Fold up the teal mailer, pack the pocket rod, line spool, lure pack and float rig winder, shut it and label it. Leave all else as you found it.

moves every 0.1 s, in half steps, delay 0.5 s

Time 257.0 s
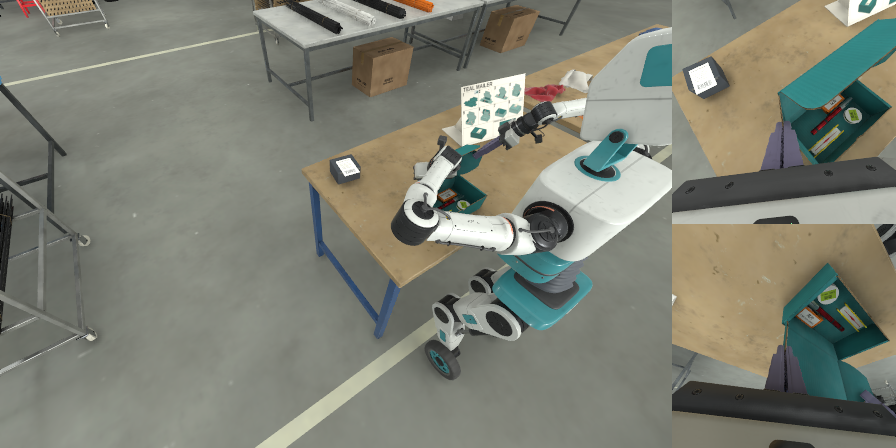C552 R642687493450584522457497410002e750629490 L578687453502584554600498501002e540623351

R500502500501500497540 L500504500498500501540
R500502500501500497540 L500504500498500501540
R500502500499500498540 L500504500497500499540
R500502500499500498540 L500504500497500499540
R500502500499500498540 L500504500498500501540
R501500502499500498535 L498498501500500500535
R501498502 L500498500
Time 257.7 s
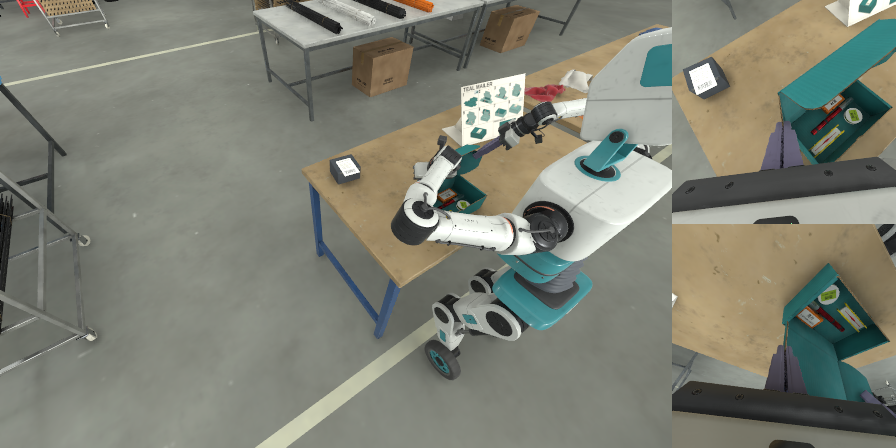C552 R642687493450584522457498410002e750629490 L578687453501584555600498501002e540623351

hold
hold
hold
R510484498500494500500 L496484489500506500500
R531454497500486500500 L489454470500514500500
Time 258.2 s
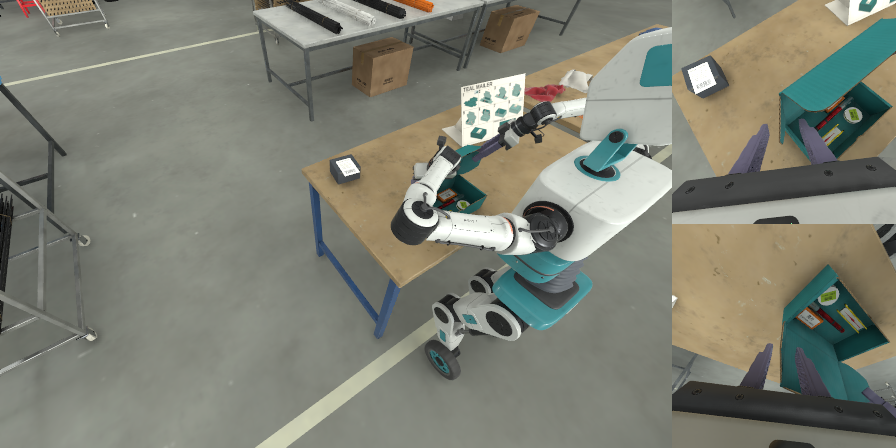C552 R642687493451584521457497410054e750629490 L578687453502584554600497501056e540623351

R543448505493486494500 L477446466490514497500
R539468524483494478500 L461466476473506495500
R531488542475502467500 L450490491459498492500e505464547
R525498548473506461500e436466524 L445500497452494490500e508460572
R525504544473508461500 L449504496454492492500e509468580
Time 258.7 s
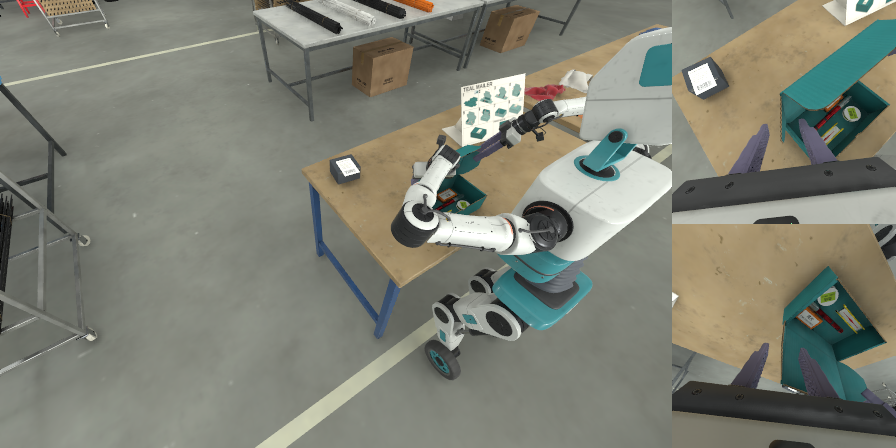C552 R645683493450584519461498408056e754629488 L577683450505584554600497496056e541624346

R521508539476508464500 L457510499459492494500
R510526526484506474500 L471526502471494496500
R498546511 L490544508487498499500
R494542502 L502542506496500501500
R496520500500500500500 L503520503
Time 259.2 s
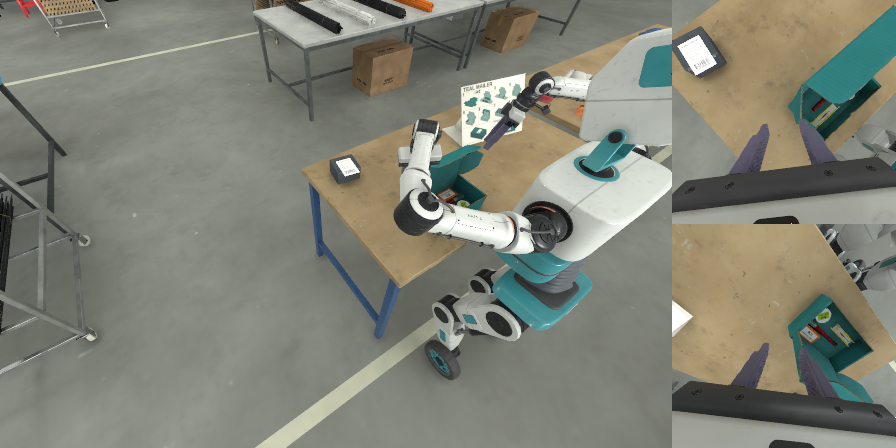C552 R654678503475597499458488410056e744622491 L564678446512597522599488499056e542616358

hold
hold
hold
R500500500 L500500500
hold
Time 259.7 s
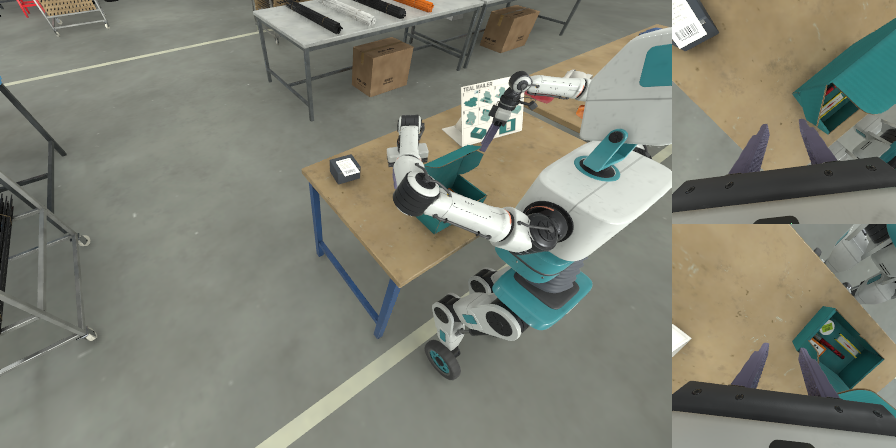C552 R654686506487599491455486412056e736624494 L561686447513599508599486503056e543617367

R500504489500502500500 L508504499
R501512470 L522512496500502500500
R495514457502498499500 L537514495500508500500
R483506455503488501500 L545506500503516501500
R472500466503470503500 L542500510505530502500
R467498480506450504500 L533498520506548504500
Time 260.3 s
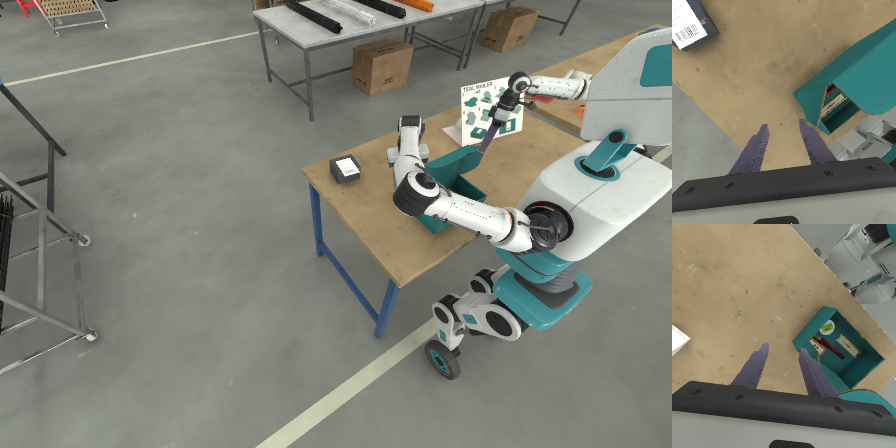C552 R654687505487599491454486412056e736624494 L562687447513599508599487503056e543617367

R462498491507438506500 L525498527508562504500e508498533
R464498494507436506500 L522498530508564504500
R464496494508436505500 L521498528510564505500
R464496494508436505500e467498504 L521496528510564505500
R467498493508436505500e471496502 L521496526508564505500
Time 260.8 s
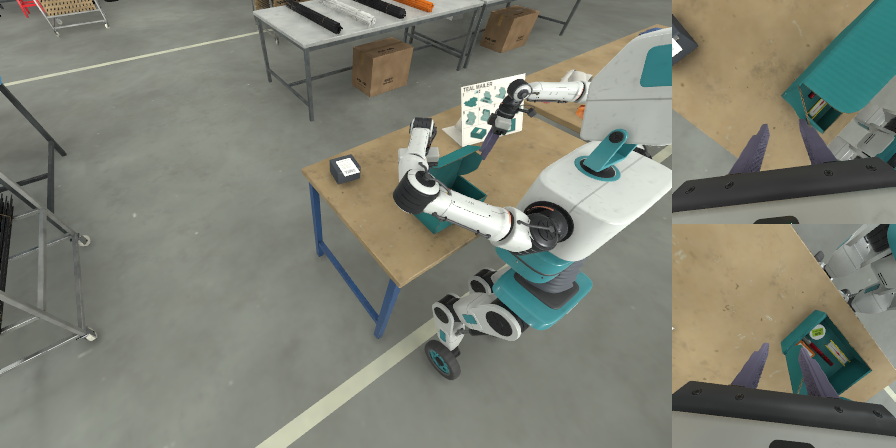C552 R649688496487599492475489404056e733624495 L572688449513599508597489479056e543617371

R472498493508436505500 L519498523508564505500
R478498491509436507500 L520498518510564505500
R481496488509436507500 L518498513510564503500
R486500486508444505500 L518500504508556505500
R493504481507456506500 L519502495508544505500e499500498
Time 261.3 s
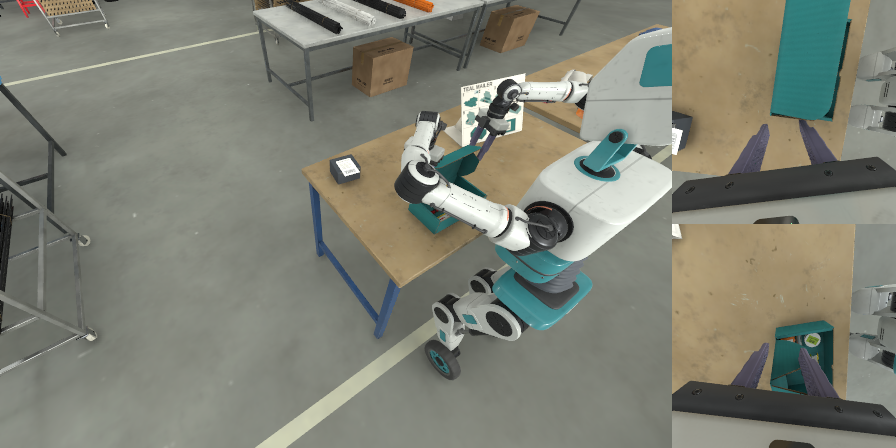C552 R639688494487599492537497407056e723624496 L578688456513599507566497425056e546618380

R503508475508472505500 L522508485508530505500e494500485
R514514469508488505500 L521514475510512503500e490500474
R520520467507498506500 L520522469510502503500
R520526467507500506500 L520526467508498504500
R520532469508500504500 L518528470508498505500
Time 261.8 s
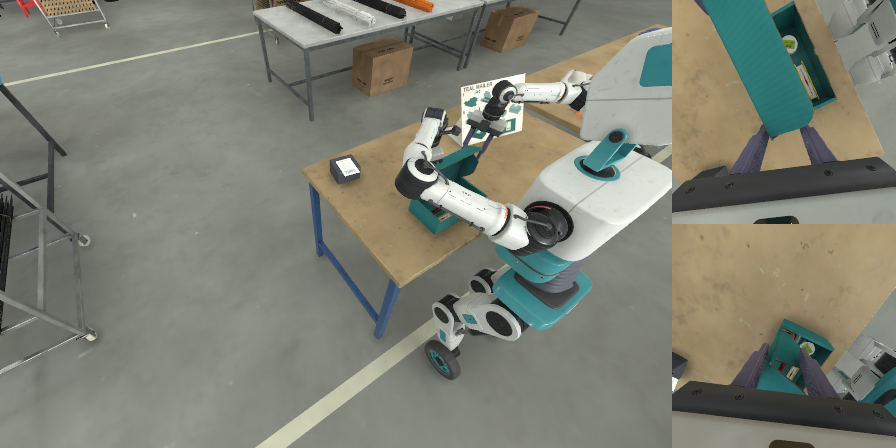C552 R635688491486599493580507440056e719626497 L583687459512599509517506402056e546620383

R519534471508500504500 L515532473508500505500
R518538474508500504500 L514536474508500504500
R515542477508500504500e513508500 L513538478508500504500
R513544482506502504500 L510540481507500506500
R511546485506502504500 L507542485506500504500
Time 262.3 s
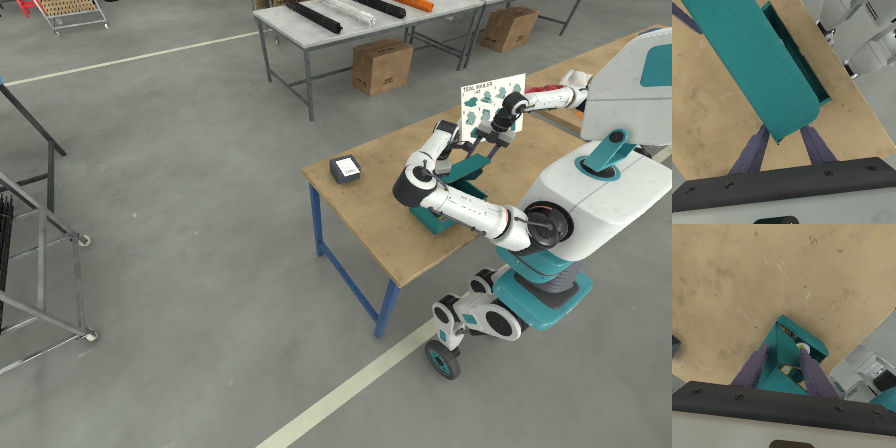C552 R640693482481598501582517446056e726627497 L588693451508598517511516402056e544620376

R507538491505500502500 L505534490505500502500
R503520497 L503518497
hold
hold
hold
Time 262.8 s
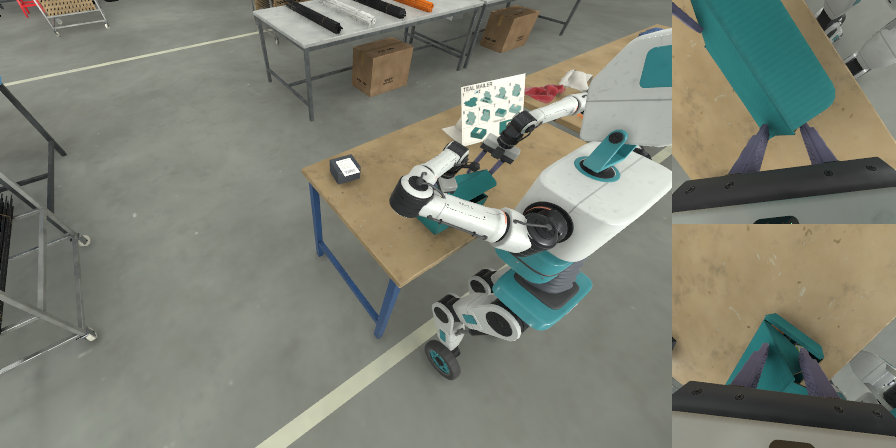C552 R644703477476597509581525447056e730631497 L591704445503597525509524403056e542625372

R509488512497500499536
R515470522
R510438520 L500500500
R503416507
R495420491499508496500
R490440480495516491500e461454498
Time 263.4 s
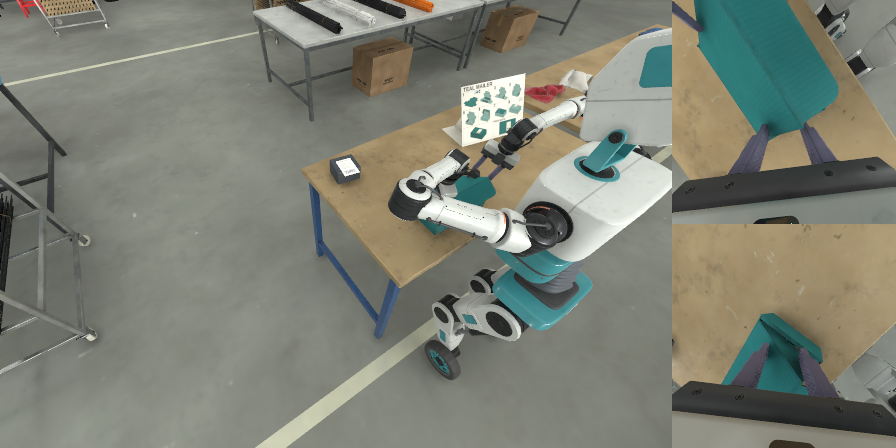C552 R644706476476597510581526448056e731632496 L592706444503597526509526404056e541626371

R484470463490526485500
R478498448486534480500
R474510442485538478500
R474512442485538478500
R480520452487532482500
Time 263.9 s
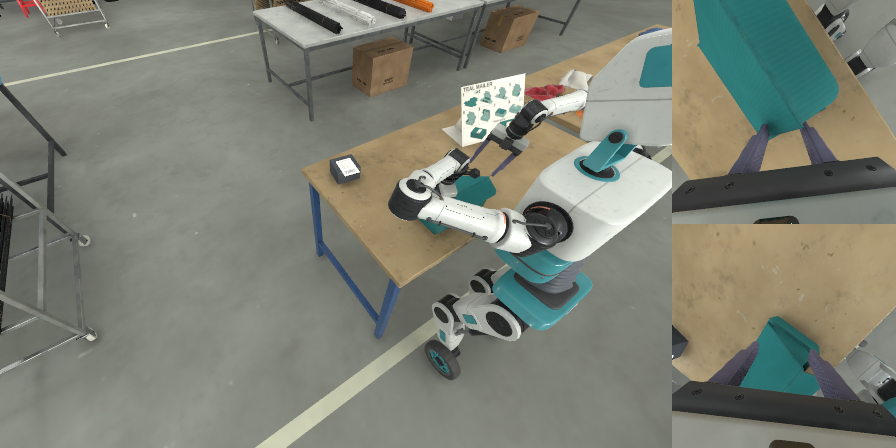C552 R646688478478597509579523444092e731622495 L592706444503597526509526404056e541625371

R487534464489524489500
R493550481494512496500
R498560494
R500552500
R500536500e496510501
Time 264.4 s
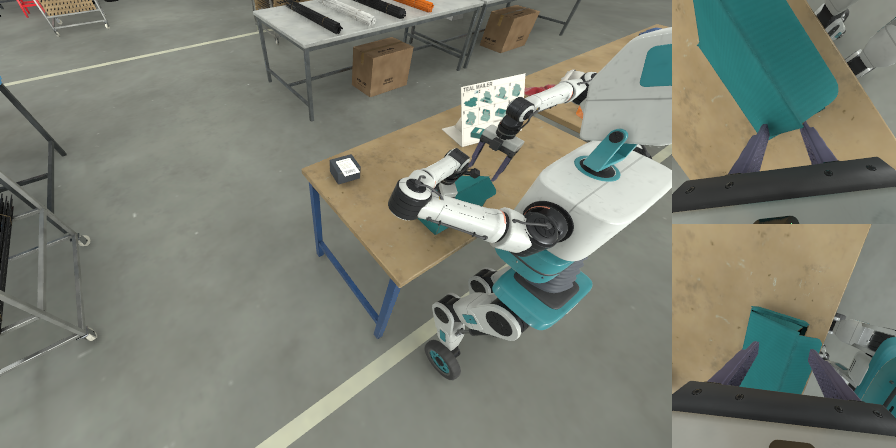C552 R639688463499600500559500419092e707618494 L592706444503597526509526404056e541625371

R501518502
R501508502
hold
R500504500499500498500
hold
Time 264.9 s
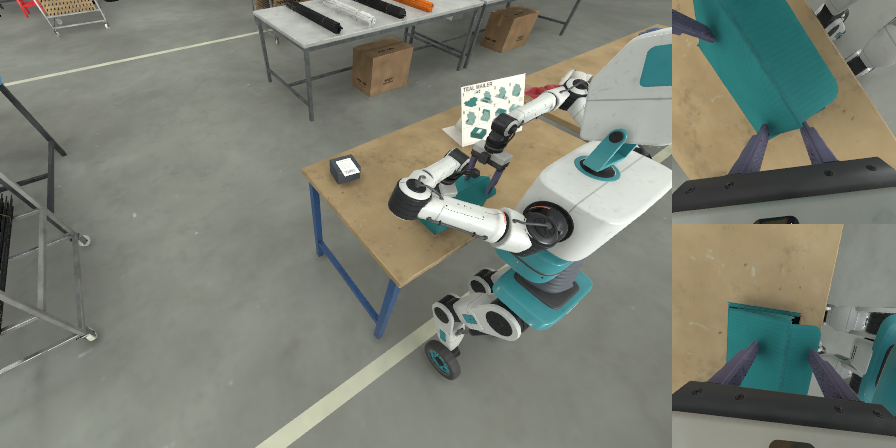C552 R638701460502600496552495415092e703623495 L592706444503597526509525404056e541625371

hold
L484490504500498500500
L465482509499494496500
L454488530491478486500
L449502551483462477500e505502526
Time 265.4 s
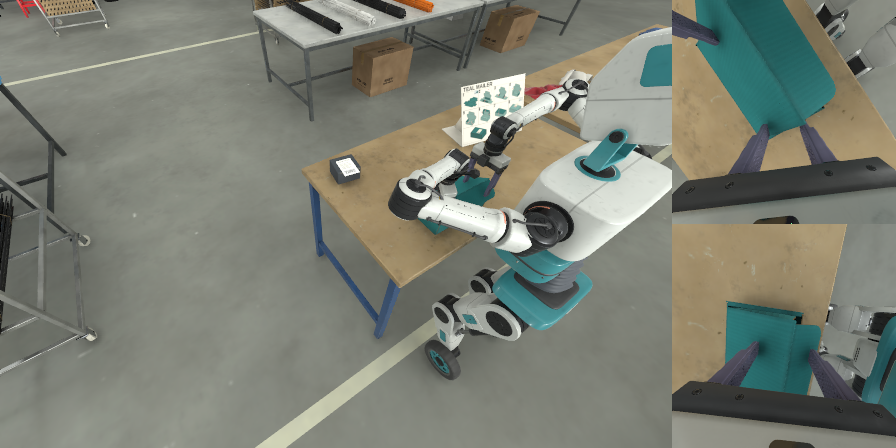C552 R638702460502600497552496415092e703623495 L592706444503597526509525404056e541625371

L449508562481456471500
L452506565482458470500
L465514573488468474500
L480522582497480480500
L502528585504490483500
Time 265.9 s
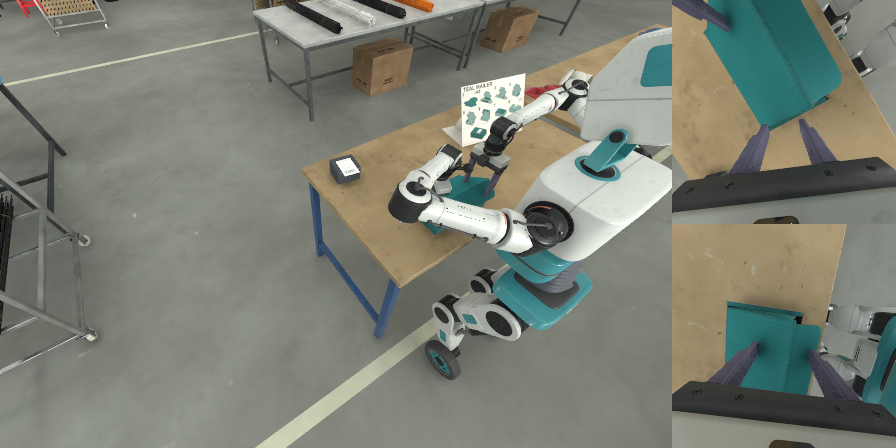C552 R638702460502600497552496415092e703623495 L584703449507597521522519404056e541626372

L523534583510498486500
L548540572509500490500
L571542557508500493500
L581542544508500493500e524524540
L579540534509500495500
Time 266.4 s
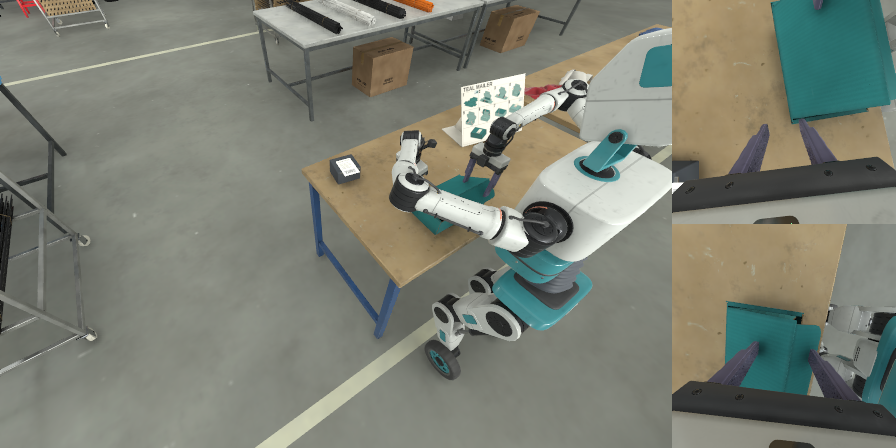C552 R638702460502600497552496415092e703623495 L575707469526595514552499414056e546633388

L558530512
L535516491502500499500
L515504488
hold
L501502497
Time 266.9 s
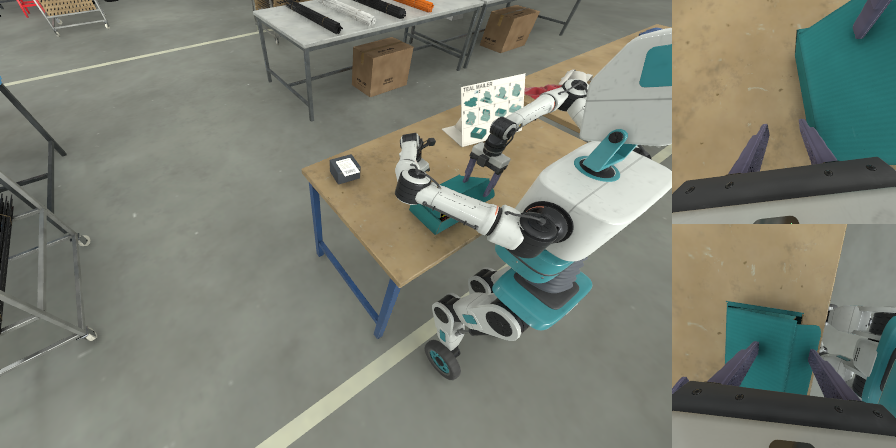C552 R638702460502600496552496415092e703623495 L591718485536591520552499414056e553642401

hold
hold
R503512501514500508483
R503522503527500515500
R500522506530500518500
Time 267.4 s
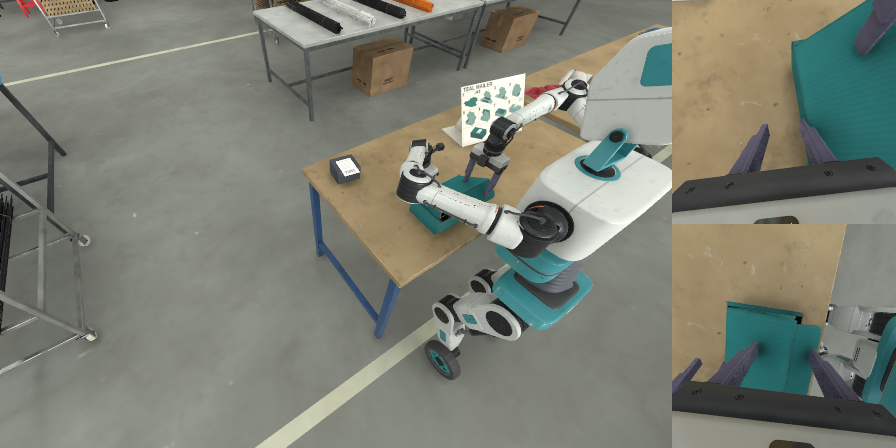C552 R638702460502600496552496415092e703623495 L598721485536591522552500414056e552642400

R495514508528500517500
R494506507517500511500
hold
hold
hold
hold
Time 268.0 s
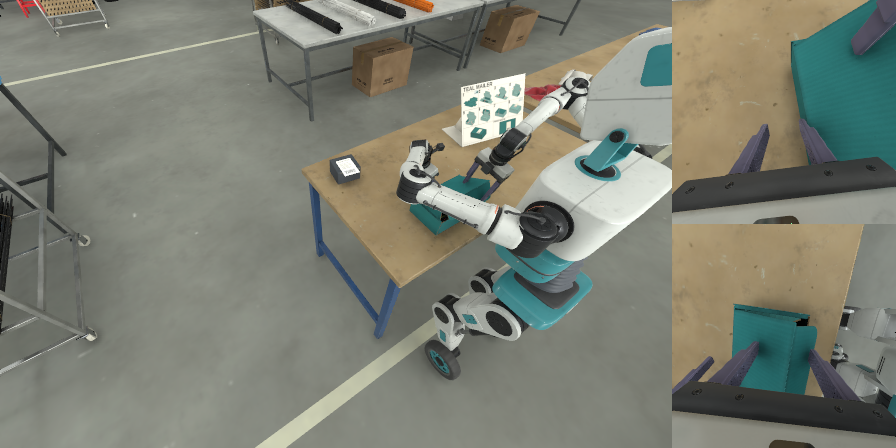C552 R638706461490598517551520417092e702621494 L598722485536591522552500414056e552642400

hold
hold
R496496506503500501490
R494492513506500504490
R495502510512500508490
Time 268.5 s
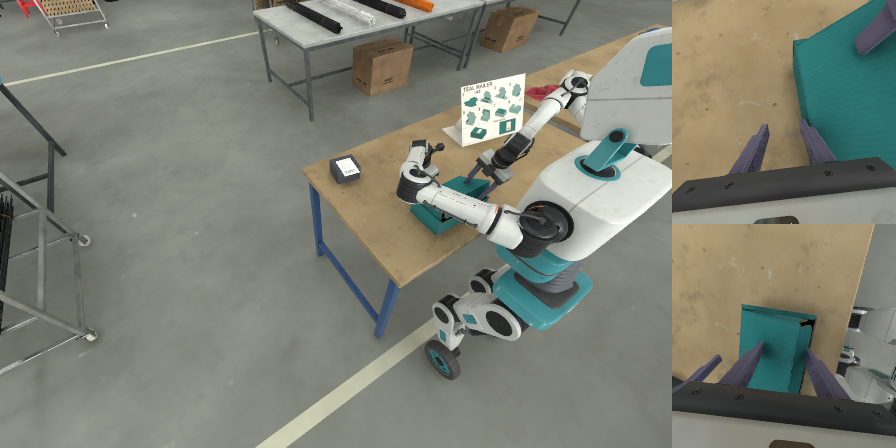C552 R637706461488597520551523417076e701620494 L598722485536591522551500414056e552642400

R499516503517500511500
R502522495519500510492
R504522492516500509500
R502514495508500505500
R501508497
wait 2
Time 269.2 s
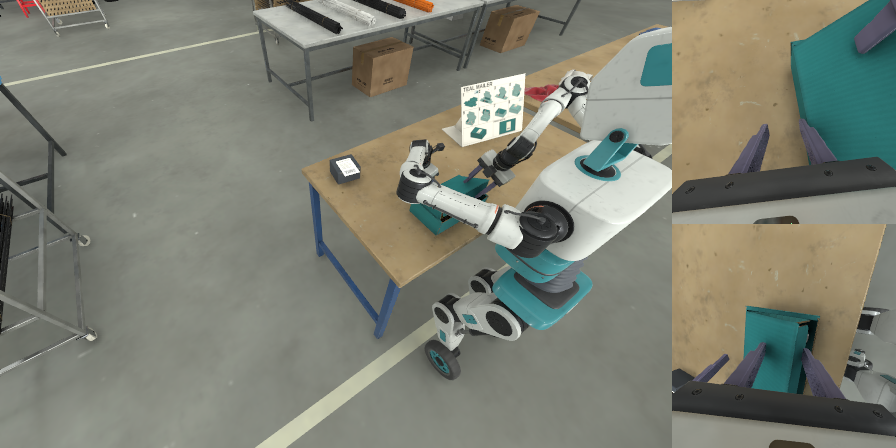C552 R637707463482594530549535420066e698620493 L598722485536591522552500414056e552642400

R504502494489500493521
R508502486481500488500
R511502483478498487500e520498503
R511502485478498487500
R509504490475500484500
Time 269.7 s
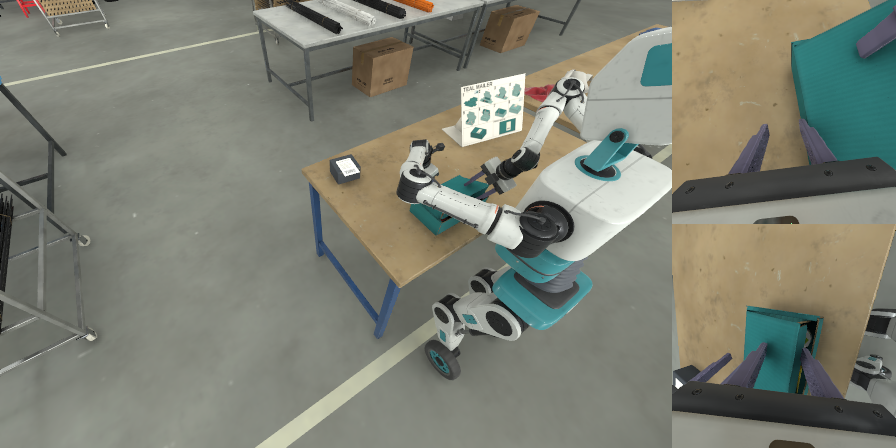C552 R637709462478591536547542423063e695621493 L598722485536591522551500414056e552642400

R507510491472500483500
R505512492472500483500
R504514494472500483500
R502518495475500484500
R503520497480500486500
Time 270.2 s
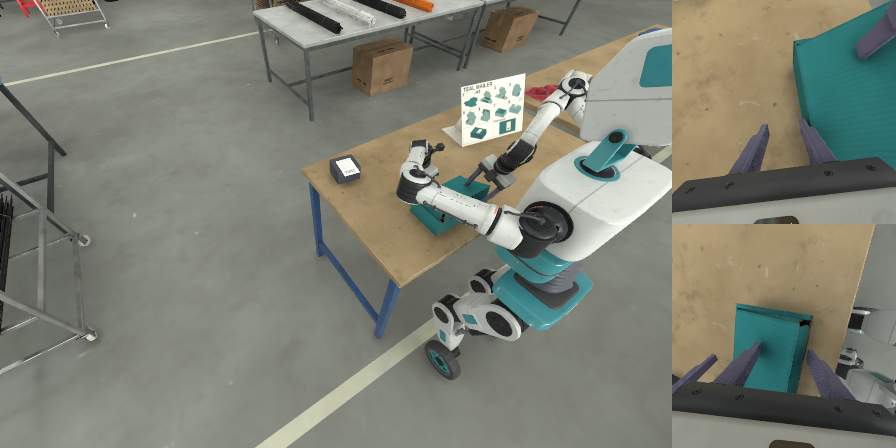C552 R639710459489598518552521417084e701622494 L598722485536591522552500414056e552642400

R502522499486500492500
R502522499494500496500
hold
R502510499
hold
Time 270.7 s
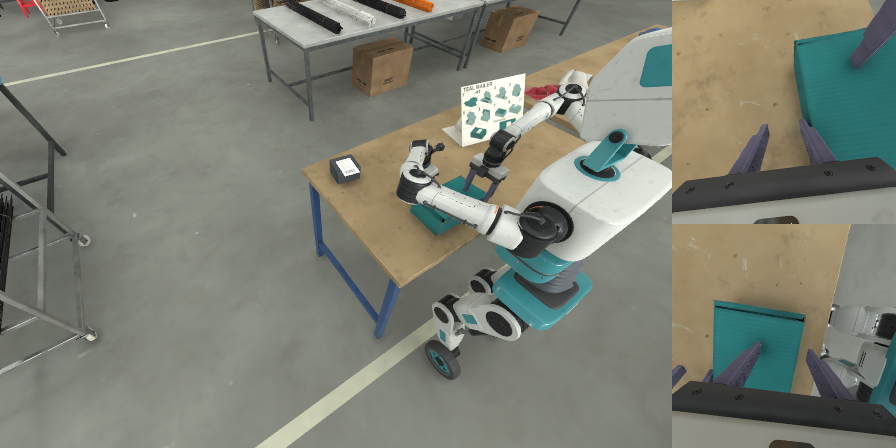C552 R640713457504600494553493415084e702628496 L598722485536591522552500414056e552642400

hold
R502478499497500497500 L490474502
R502450499 L479450501
R500432500 L475440501
R499436498 L477444500
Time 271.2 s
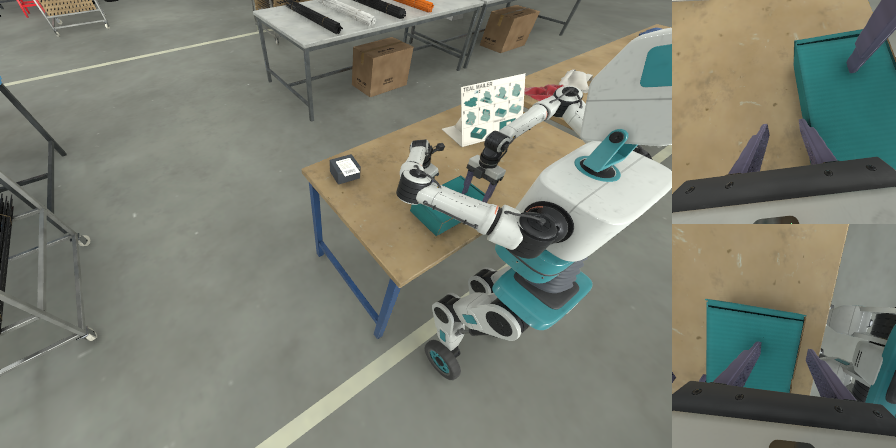C552 R640715457504600493553492415084e702630496 L598722484536591522552500414056e552642400

R498460501 L485466501
Re501488497
hold
hold
hold
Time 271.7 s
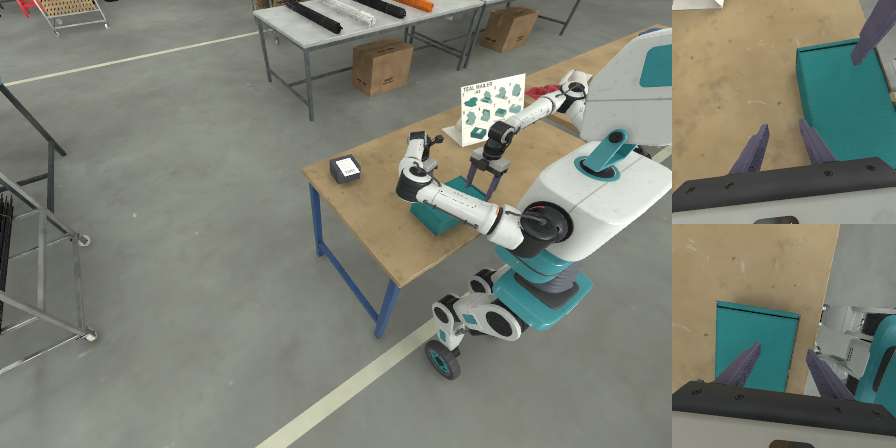C552 R640702457505600492553490416084e703624495 L593710485536591522552500414056e551637398

L500500500501498497500
L504498505502494495500e498494494
L510496515504488488500
L517488528507478480500
L518482536510468470500
L515474546511460462500e487520482
